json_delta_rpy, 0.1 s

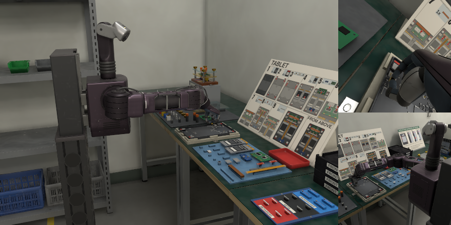R 566 191 23, -1 6 -100, 100 1 -1, 0, tips 15 30 90, 15 47 92, 6 38 54, -9 36 48, -18 35 44. Base. Camera -13 -1329 565, 22 93 -28, 97 -23 -2

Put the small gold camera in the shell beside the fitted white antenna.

{"arm": {"position": {"x": -1.1, "y": 0.0, "z": -2.6}, "rotation": {"roll": 0.8, "pitch": -1.2, "yaw": 0.5}, "grip": 0.01}}
